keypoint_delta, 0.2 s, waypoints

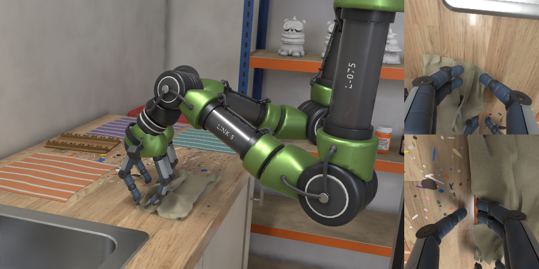R -94 400 1043, 2 100 -1, 98 -2 -20, 14, tips 0 -16 145, 12 15 146, -12 15 146. L -97 386 905, 3 100 0, -95 3 30, 26, tips 0 22 146, 12 -21 147, -12 -21 147. Base. Camera 1330, 1 27 96, 100 -5 0

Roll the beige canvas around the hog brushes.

R500503501496500500505500499t500501500i500498500m500505501 L500500500495500502504500500t500500500i500498500m500500500 B500500500
